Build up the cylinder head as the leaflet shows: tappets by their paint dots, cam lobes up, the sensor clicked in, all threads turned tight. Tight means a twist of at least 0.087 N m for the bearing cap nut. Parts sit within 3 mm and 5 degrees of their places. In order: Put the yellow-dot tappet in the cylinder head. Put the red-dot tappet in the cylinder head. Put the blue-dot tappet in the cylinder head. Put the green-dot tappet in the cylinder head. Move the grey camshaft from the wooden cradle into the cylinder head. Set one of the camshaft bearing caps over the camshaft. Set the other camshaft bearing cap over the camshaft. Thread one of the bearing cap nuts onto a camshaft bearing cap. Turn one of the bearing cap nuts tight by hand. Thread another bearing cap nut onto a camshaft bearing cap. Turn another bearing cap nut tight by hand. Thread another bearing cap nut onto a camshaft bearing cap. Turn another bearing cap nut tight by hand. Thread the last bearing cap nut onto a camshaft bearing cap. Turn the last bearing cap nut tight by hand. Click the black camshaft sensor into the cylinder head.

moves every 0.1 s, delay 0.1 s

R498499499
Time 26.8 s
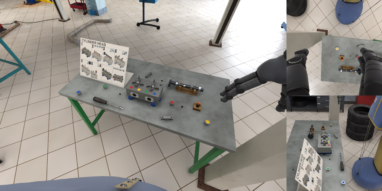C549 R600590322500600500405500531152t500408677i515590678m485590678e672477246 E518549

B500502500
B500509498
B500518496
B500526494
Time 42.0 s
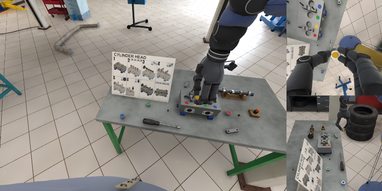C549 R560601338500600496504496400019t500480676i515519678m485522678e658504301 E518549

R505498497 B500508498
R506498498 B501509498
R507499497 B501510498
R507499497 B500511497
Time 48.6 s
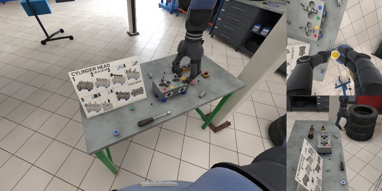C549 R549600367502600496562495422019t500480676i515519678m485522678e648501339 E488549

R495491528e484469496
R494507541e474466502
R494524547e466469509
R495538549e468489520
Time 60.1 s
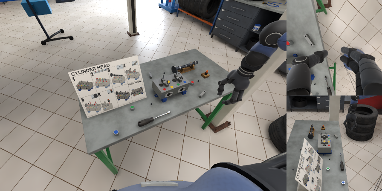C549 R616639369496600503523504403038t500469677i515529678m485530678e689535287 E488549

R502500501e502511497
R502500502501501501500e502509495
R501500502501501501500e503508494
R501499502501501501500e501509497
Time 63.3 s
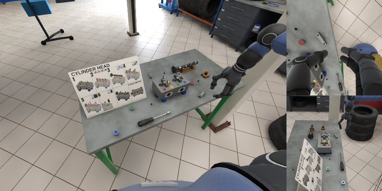C549 R612644385481598509517512402038t500469677i515529678m485530678e689561290 E488549

R494498507e499497506
R495497506501499500500
R495496508
R494497508501499500500e499495507
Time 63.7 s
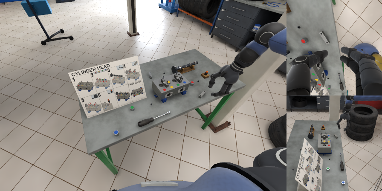C549 R609644389480598510519513403038t500469677i515529678m485530678e688560292 E488549

R494497507
R494495508501499501500
R494495508501499501500
R495495507501499500500
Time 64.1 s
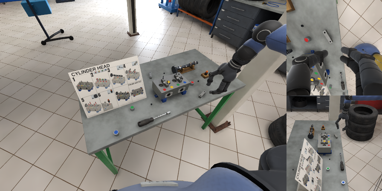C549 R607643392479597510520514403038t500469677i515529678m485530678e687560296 E488549

R496495507e499493506
R496495507501499499500
R496494508502499500500
R496494507
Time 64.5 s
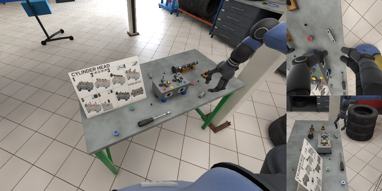C549 R606642396480597511521515403038t500469677i515529678m485530678e686559299 E488549

R497495505501499499500
R496494506
R496494506501499499500e499491506
R497494506
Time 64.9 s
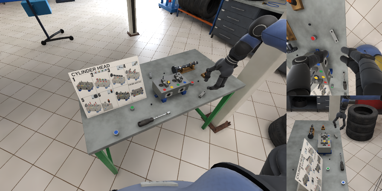C549 R605640399480597512522516404038t500469677i515529678m485530678e685559301 E488549

R498492507502499499500
R498492506
R498494505
R498494506501499500500
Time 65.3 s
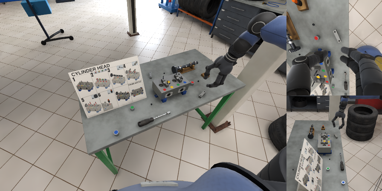C549 R604638401481597513524518404038t500469677i515529678m485530678e684557303 E488549

R498494506501499499500
R498493505501499499500
R498493504501499499500
R499493504
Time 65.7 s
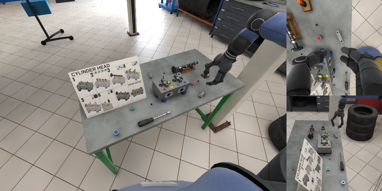C549 R604636405481597514525519405038t500469677i515529678m485530678e683557306 E488549

R500493504501500499500
R500493505501500499500
R500493504501500499500
R499493504501499499500
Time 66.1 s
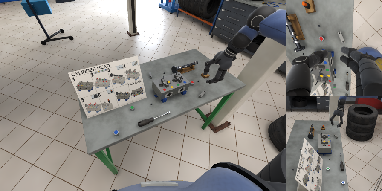C549 R604634407482597515526519405038t500469677i515529678m485530678e682557307 E488549

R499493504501499499500
R500494503501500499500
R500494503501500499500
R500494502501500499500
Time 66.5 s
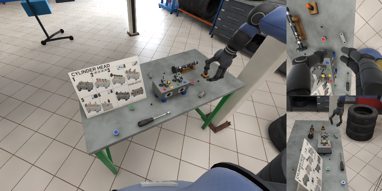C549 R604631409484597516526520406038t500469677i515529678m485530678e681557309 E488549

R500494502
R500495502500500499500
R500495502501500499500
R500495502501500499500
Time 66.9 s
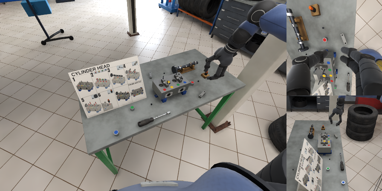C549 R605630410485597517527520406038t500469677i515529678m485530678e681557310 E488549

R500495502
R500495502
R500495501501500499500
R500495500
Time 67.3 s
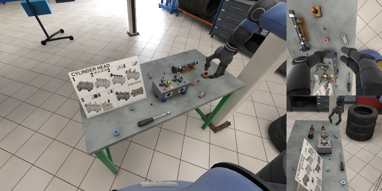C549 R605628412485597517527521406038t500469677i515529678m485530678e680556311 E488549

R500496500
R500496500
R500497500
R500497500
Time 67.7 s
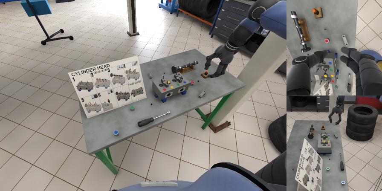C549 R606627412486597518527521406038t500469677i515529678m485530678e680556311 E488549

R500497500500499499500
R499497499
hold
hold
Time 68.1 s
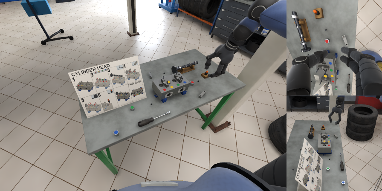C549 R606627413486597518528521406038t500469677i515529678m485530678e680554311 E488549

hold
R497505503500501500500
R495513508498501499500
R490526516496501497500
R486536523493502496500
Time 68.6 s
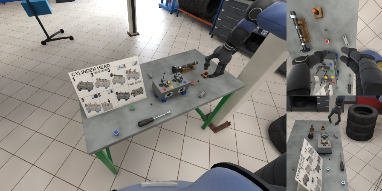C549 R605630415487598517527520406038t500469677i515529678m485530678e679555314 E488549

R484544527491503494500e468480550
R484546530491504493500
R485549530491504493500
R486546526492503494500
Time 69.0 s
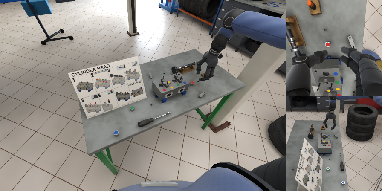C549 R599648425494600505525506403038t500469677i515529678m485530678e666553333 E488549

R492532515496502496500
R496520506498502497500
R499509501
hold
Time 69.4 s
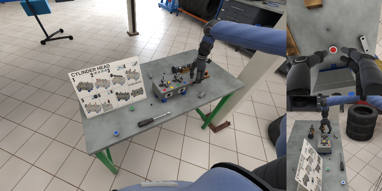C549 R596663432500600496522496402038t500469677i515529678m485530678e653558347 E488549

hold
R498499499
hold
Re494461506
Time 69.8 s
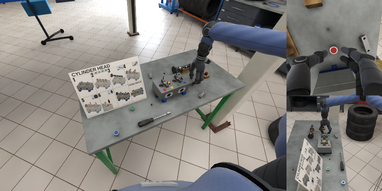C549 R596665433501600496521496402038t500469677i515529678m485530678e652558348 E488549

Re494461506
Re488439510
hold
hold
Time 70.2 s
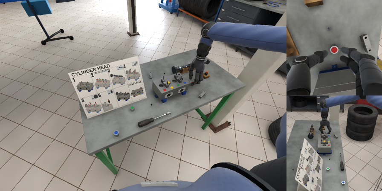C549 R594665434501600496521496402038t500469677i515529678m485530678e650550349 E488549

hold
hold
hold
R499498499
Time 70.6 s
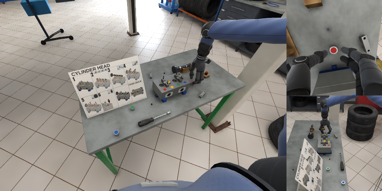C549 R596664433501600496521496402038t500469677i515529678m485530678e650542350 E488549

R499499499
R499503498
R500507498t500505500i500495500m500496500
R500510499
